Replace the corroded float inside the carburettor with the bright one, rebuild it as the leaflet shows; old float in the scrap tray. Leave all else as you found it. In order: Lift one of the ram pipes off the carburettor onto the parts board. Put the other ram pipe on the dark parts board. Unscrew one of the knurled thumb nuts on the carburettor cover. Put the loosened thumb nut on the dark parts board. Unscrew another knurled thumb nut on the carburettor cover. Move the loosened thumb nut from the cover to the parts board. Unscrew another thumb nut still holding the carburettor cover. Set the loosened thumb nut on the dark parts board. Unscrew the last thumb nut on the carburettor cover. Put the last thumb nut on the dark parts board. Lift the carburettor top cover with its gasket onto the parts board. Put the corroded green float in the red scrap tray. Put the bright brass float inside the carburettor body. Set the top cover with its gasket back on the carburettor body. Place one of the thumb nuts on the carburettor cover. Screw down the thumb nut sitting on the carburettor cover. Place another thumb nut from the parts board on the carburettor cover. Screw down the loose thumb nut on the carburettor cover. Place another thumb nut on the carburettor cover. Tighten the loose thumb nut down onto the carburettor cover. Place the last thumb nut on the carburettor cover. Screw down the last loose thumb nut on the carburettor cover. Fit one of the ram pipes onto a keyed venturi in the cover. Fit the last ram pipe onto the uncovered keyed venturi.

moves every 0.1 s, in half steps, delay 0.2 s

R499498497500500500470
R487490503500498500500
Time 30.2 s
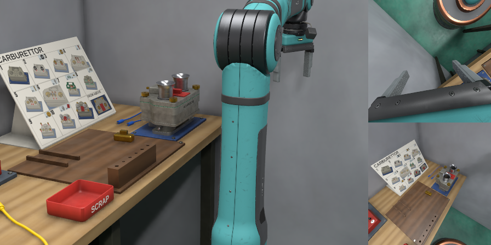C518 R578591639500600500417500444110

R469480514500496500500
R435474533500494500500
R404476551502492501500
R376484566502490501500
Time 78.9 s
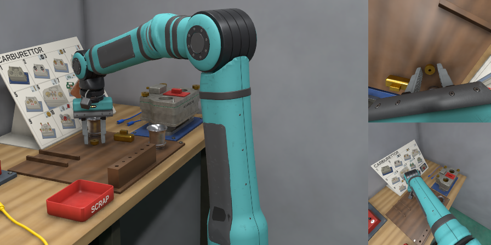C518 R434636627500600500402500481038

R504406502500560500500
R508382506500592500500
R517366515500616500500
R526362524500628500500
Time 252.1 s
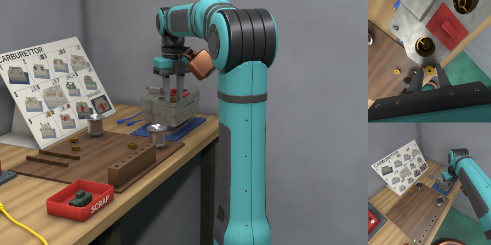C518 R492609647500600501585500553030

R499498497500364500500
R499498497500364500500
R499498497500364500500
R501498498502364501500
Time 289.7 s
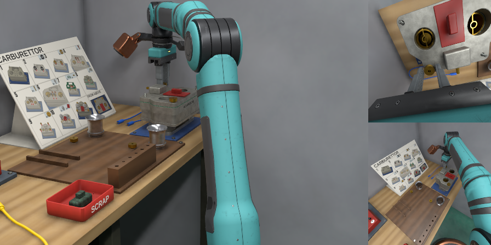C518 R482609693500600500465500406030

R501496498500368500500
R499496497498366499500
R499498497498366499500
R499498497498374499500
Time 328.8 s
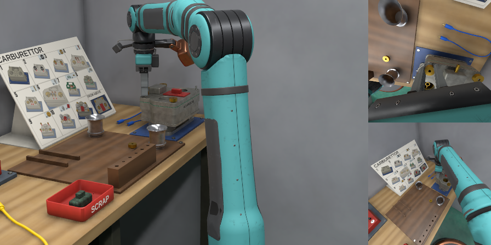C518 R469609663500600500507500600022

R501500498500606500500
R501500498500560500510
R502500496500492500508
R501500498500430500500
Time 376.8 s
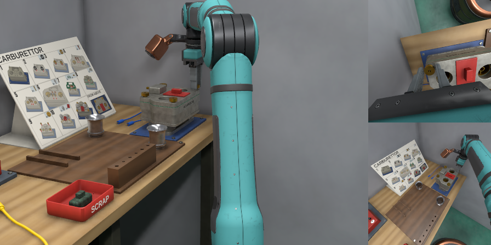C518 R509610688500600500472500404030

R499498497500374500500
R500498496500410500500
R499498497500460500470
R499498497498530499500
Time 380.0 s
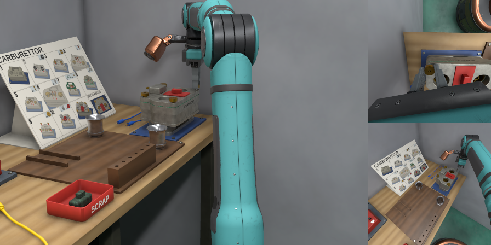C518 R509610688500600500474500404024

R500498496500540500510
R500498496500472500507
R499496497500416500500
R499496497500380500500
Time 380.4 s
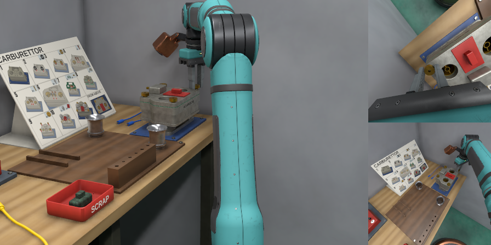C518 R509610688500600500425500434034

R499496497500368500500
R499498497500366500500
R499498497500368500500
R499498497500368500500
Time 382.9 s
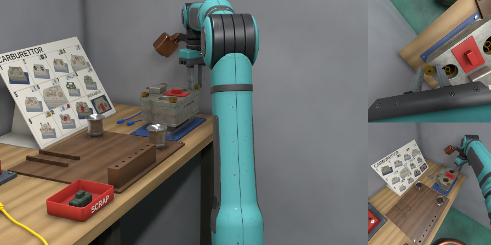C518 R509610688500600500426500433034

R500498496500368500500
R500498496498366499500
R499496497498366499500
R499496497498368499500
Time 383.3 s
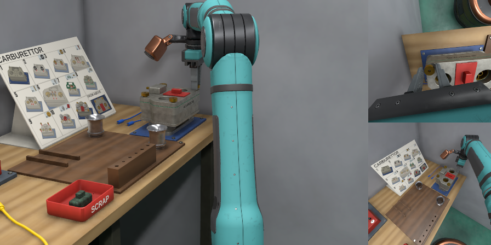C518 R509610687500600501482501402031

R499496497500374500500
R499498497500410500500
R499496497500460500470
R499498497500530500500
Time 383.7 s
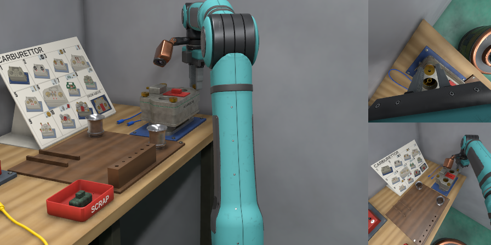C518 R509610687500600500555500417031

R499498497500584500500
R501498498500618500500
R501498498500632500500
R499498497500634500500
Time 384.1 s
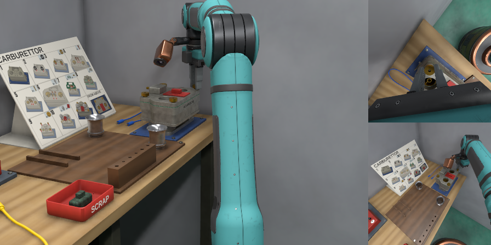C518 R509610687500600500541500409024

R499498497500634500500
R500498496500632500500
R500498496500626500500
R500498496500590500500
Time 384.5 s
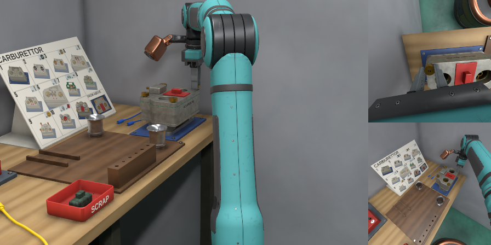C518 R509610688500600500464500407024

R500498496500540500510
R500498496500472500507
R499496497500416500500
R499496497500382500500
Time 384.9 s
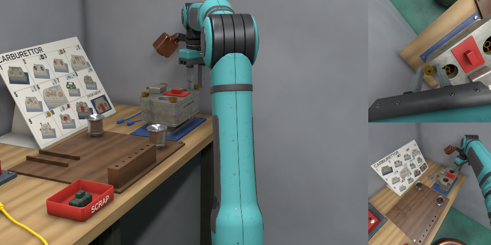C518 R509610687500600500426500433034

R499496497500368500500
R499498497500366500500
R499498497500366500500
R501498498500368500500
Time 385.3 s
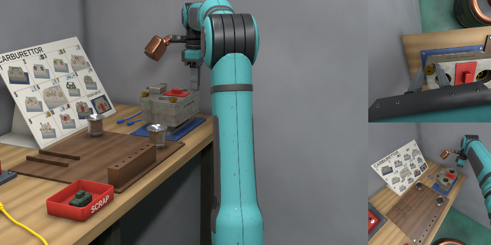C518 R509610687500600500482500402031

R501496498498374499500
R501496498498410499500
R499496497498460499470
R499498497500530500500
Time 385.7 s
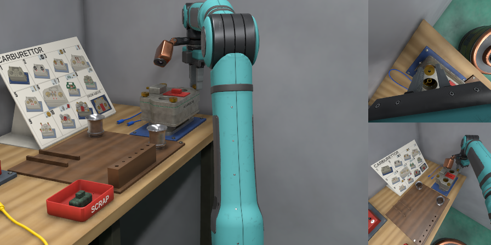C518 R509610687500600501555500417031

R499498497500584500500
R499498497500618500500
R499498497500630500500
R499498497500634500500
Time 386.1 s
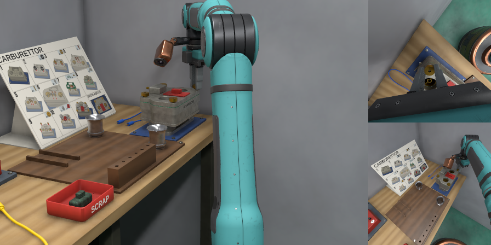C518 R509610688500600500541500409024

R499498497500634500500
R499498497500634500500
R499498497500626500500
R499498497500590500500
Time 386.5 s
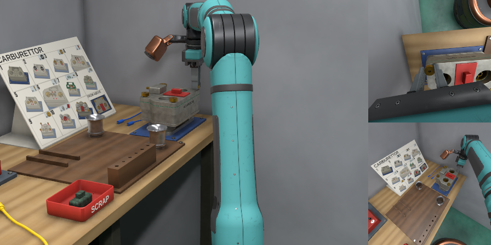C518 R509610688500600500464500407024

R499496497500540500510
R499496497500472500507
R499496497500416500500
R499498497500380500500
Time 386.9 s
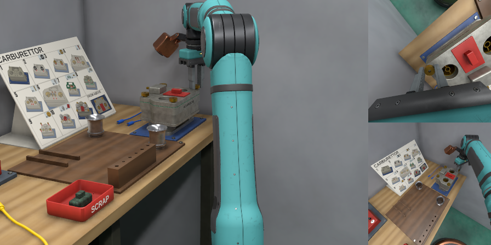C518 R509610688500600500426500433033

R499498497500368500500
R499498497500366500500
R499496497500368500500
R500496496500368500500
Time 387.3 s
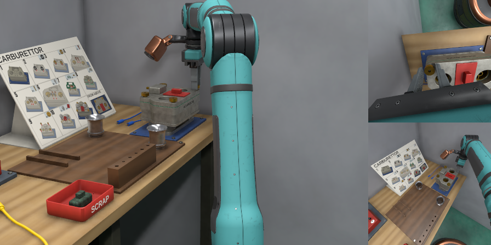C518 R509610688500600500482500402031

R500496496500374500500
R499498497498410499500
R499498497498452499500
hold
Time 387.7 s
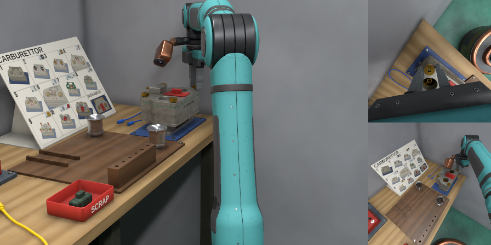C518 R509610687500600501555501417031

hold
hold
R499496497500544500470
R499496497500588500500
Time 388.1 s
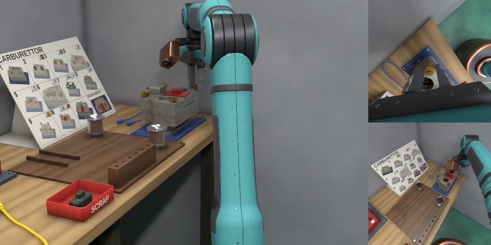C518 R509610687500600500566500424031

R501496498500624500500
R501496498502632501500
R501496498500634500500
R499496497500632500500
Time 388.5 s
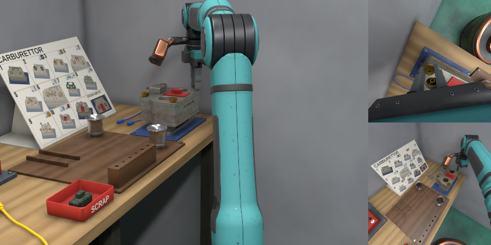C518 R509610687500600500522500402023

R500496496500634500500
R500496496501626498500
R500496496501590498500
R500496496500540500510
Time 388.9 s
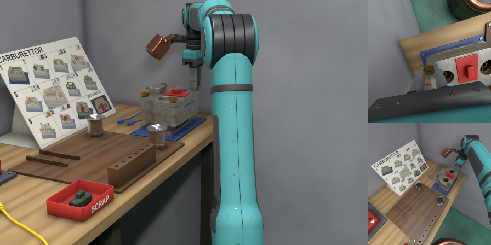C518 R509610688500600500447500415023

R500496496500472500507
R500496496500416500500
R499498497501380498500
R499498497501368498500
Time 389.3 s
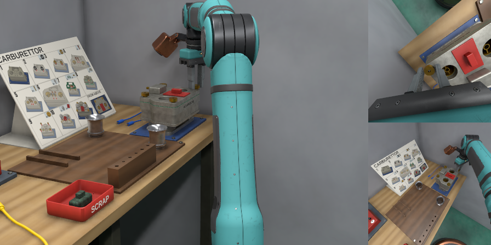C518 R509610687500600500432500426030

R499498497500366500500
R501496498500368500500
R501498498500368500500
R499496497500374500500
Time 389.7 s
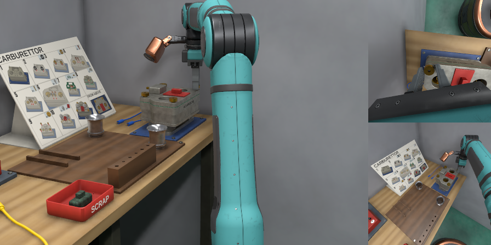C518 R509610687500600500502500400030

R499498497498410499500
R499496497498460499470
R499498497498528499500
R499498497500584500500
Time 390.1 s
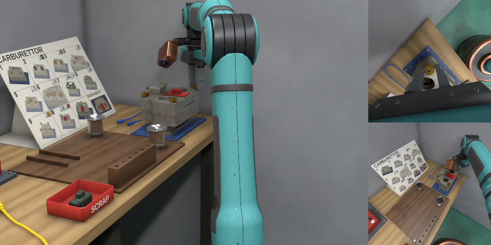C518 R509610687500600500563500422030

R499498497500618500500
R499496497500632500500
R499496497500634500500
R499496497500634500500
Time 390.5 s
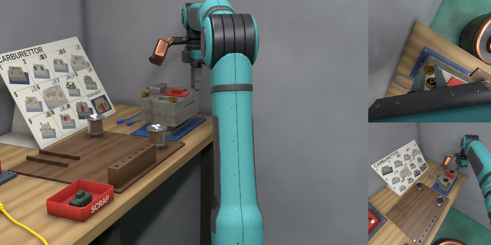C518 R509610687500600500522500403022

R500496496500632500500
R500496496500626500500
R500496496500590500500
R500496496500540500510
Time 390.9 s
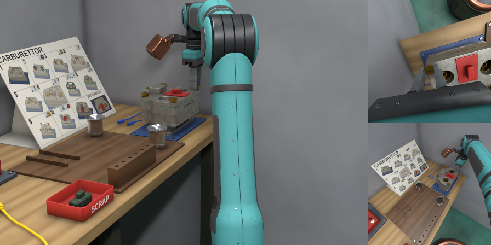C518 R509610688500600500447500415022

R500496496500472500508
R500496496500416500500
R499498497500382500500
R499498497500368500500
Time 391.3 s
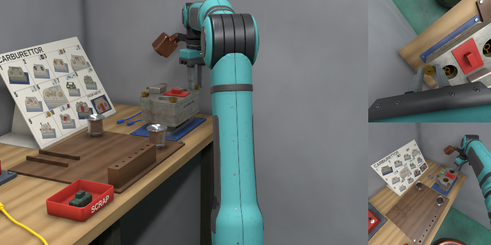C518 R509610687500600500432500426030

R499498497500366500500
R499496497500366500500
R501498498500366500500
R501498498500374500500
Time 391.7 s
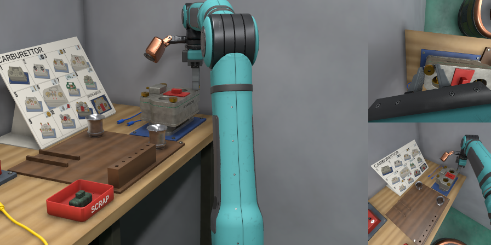C518 R509610687500600500502500400030

R499498497500410500500
R499496497500460500470
R499496497500530500500
R499496497500584500500
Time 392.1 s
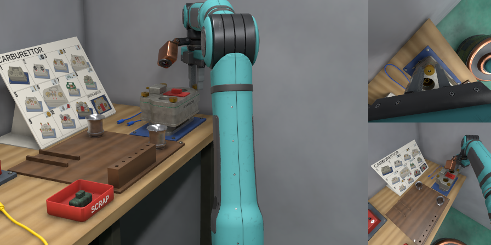C518 R509610687500600500563501422030

R499496497498620499500
R499496497500632500500
R499496497500634500500
R499496497500632500500
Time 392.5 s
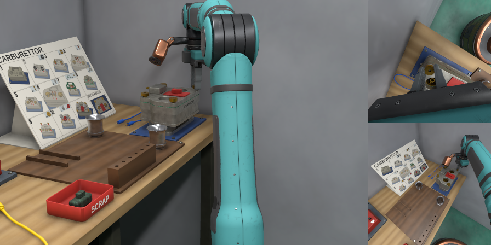C518 R509610687500600500522500403022

R500496496500632500500
R500496496500626500500
R500496496500590500500
R500496496500540500510
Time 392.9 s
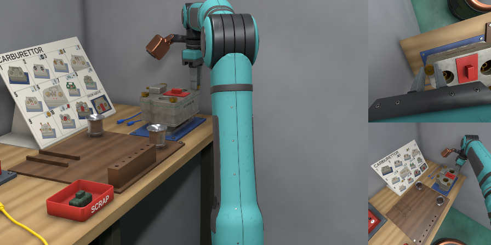C518 R509610688500600500447500415022

R500496496500472500508
R499496497500416500500
R499498497500382500500
R499498497500368500500
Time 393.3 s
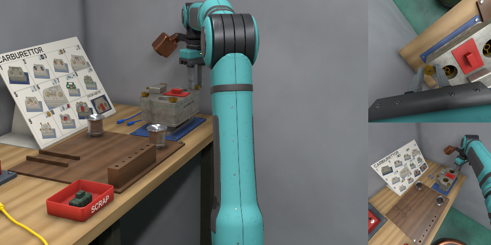C518 R509610687500600500432500426030

R499498497500366500500
R501498498500366500500
R501498498500368500500
R499498497498374499500
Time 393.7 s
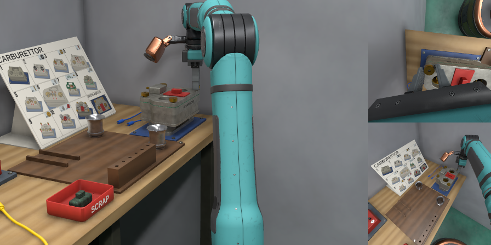C518 R509610687500600501502501400030

R499496497498410499500
hold
R499496497500486500500
hold
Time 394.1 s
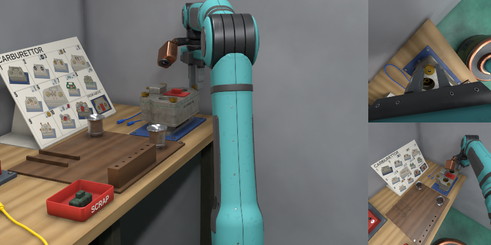C518 R509610687500600500563500423030

hold
hold
R499498497500544500470
R499498497500588500500
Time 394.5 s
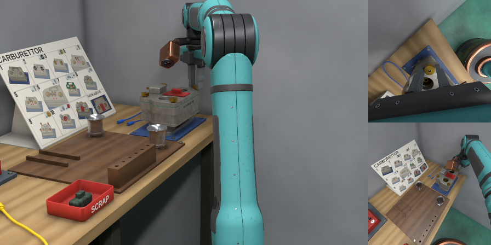C518 R509610687500600500565500424030

R499498497500622500500
R501498498500632500500
R501498498500632500500
R499498497500634500500
